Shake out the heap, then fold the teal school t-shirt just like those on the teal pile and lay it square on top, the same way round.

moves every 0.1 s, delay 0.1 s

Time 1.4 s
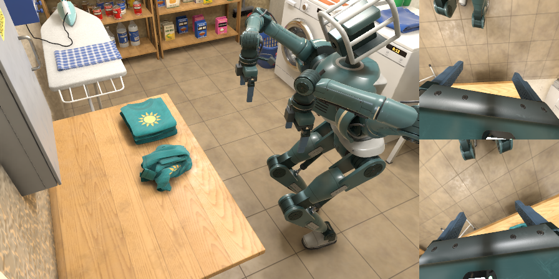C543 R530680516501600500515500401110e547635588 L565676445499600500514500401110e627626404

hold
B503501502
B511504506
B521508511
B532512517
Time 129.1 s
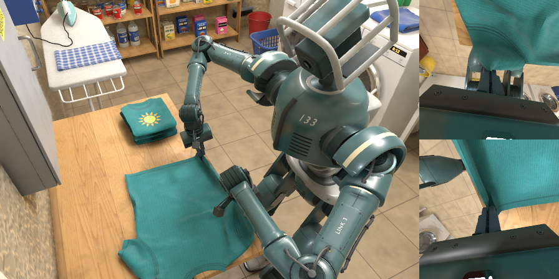C543 R487723473519598509407521468004e488643538 L527707395534593516466497594003e547659321

R494496498503500494500 L482493494501500497500
R494497498502500494500 L482493494501500497500
R494497498502500495500 L481494494502500497500
R494497498502500495500 L480495493502500497500
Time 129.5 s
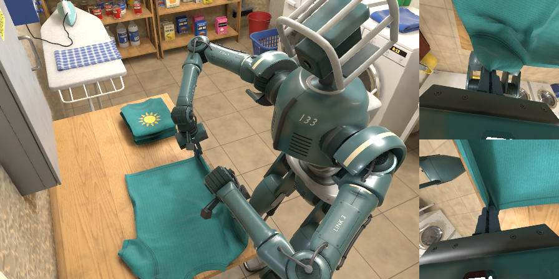C543 R485721472526596512409529469004e485642535 L520704393538591517466497594003e545658322

R494497498503500495500 L480496493501500497500
R493498498502500495500 L482498494501500497500
R493499498502500495500 L483500495501500497500
R494500498502500494500 L484502495501500497500
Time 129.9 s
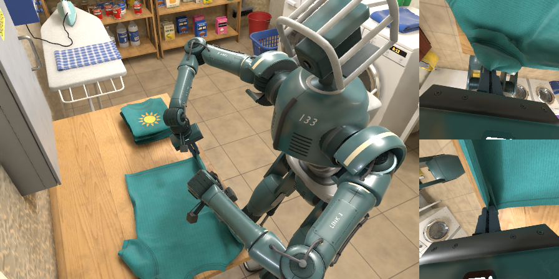C543 R482720471533593515412536470004e482642531 L512703390542588519465496594003e542657325

R494501498503500494500 L484504494501500498500
R494501498503500495500 L485505494501500498500
R494501498502500495500 L485506494501500497500
R494501498502500494500 L486507495502500497500
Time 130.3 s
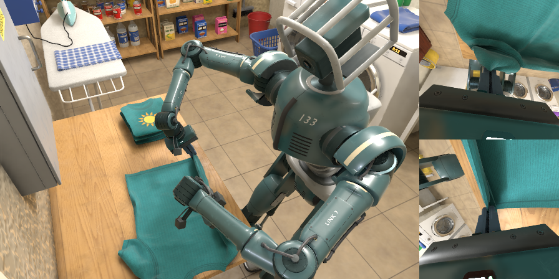C543 R479720470541589519415544472004e479643527 L506704388546586521465496594003e539657328

R494501498502500495500 L487508496502500497500
R495501498503500495500 L488508496501500497500
R495502498503500495500 L488507496501500497500e492498509
R495503498502500495500 L489507496501500498500e491495508
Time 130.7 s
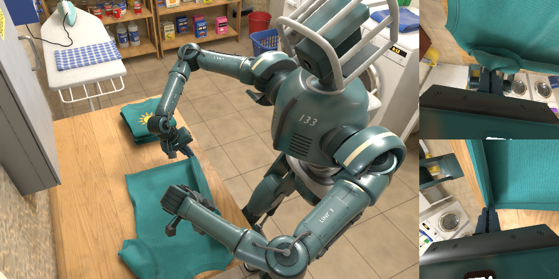C543 R477721469548585522419553474004e475644521 L499707386551583523465495594003e535659333

R495503498502500496500 L489508496501500498500e492496508
R495503499502500496500 L491509497501500498500e492498509
R495504499502500496500 L491509496501500498500
R496504499501500496500 L492508497501500498500
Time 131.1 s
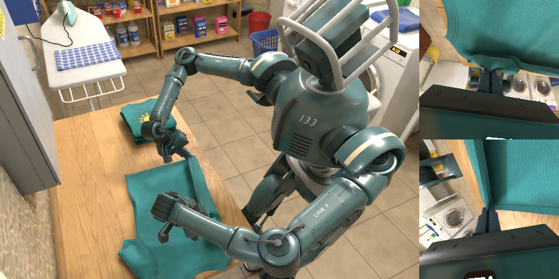C543 R474722469554581524423559476004e473646517 L495711384554580525465495594003e532658336

R498503499 L496506498
R499501499501500499500 L499502500500500499500
R500500500 L500500500
hold
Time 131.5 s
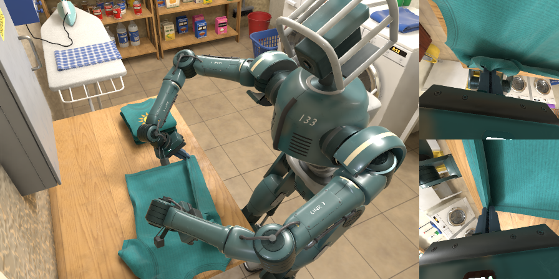C543 R473723468556579525425561476004e473646515 L493712384556579526465495594003e531658338

hold
hold
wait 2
R498500499 L497500501
R496500499500500499500 L494500501
